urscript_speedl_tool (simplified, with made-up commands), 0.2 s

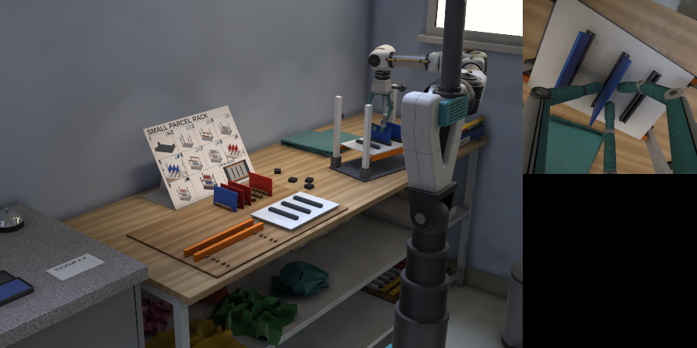R 469 784 2567, 1 100 1, -79 1 -62, 25, tips 0 -19 200, 16 9 199, -16 9 199. Base. Camera 945, 0 36 93, 100 0 0

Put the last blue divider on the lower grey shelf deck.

speedl(in_tool([0.000, 0.000, 0.000, 0.00, 0.00, 0.00]), a=5)
rq_move(219)
set_thumb([0.000, 0.000, 0.000])
set_index([0.000, 0.000, 0.000])
set_middle([0.000, 0.000, 0.000])
set_base([0.000, 0.000, 0.00])
